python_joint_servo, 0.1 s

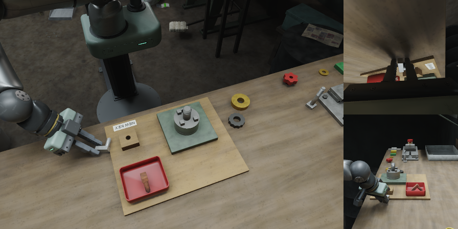R joints 71 75 78 90 -39 54 -63, 614 -145 17, 29 58 -76, -90 45 0, 19. Torso joints 451. Camera 995 -40 622, -56 18 -81, 33 94 -2
arm.servo_j([1.232, 1.316, 1.358, 1.563, -0.673, 0.948, -1.101])
arm.gripper.move(0.019)
torso.move(0.451)

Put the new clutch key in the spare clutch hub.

arm.gripper.move(0.000)
